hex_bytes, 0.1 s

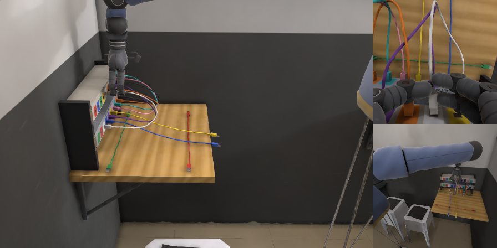R -259 495 1186, -4 100 -4, 2 -4 -100, 2, tips 0 -16 158, 15 4 160, -15 14 161. Base. Camera 1557, 0 47 88, 100 -1 0

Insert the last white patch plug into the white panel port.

7E180280481A7F57FFFFF800800800800800800800800800800800800
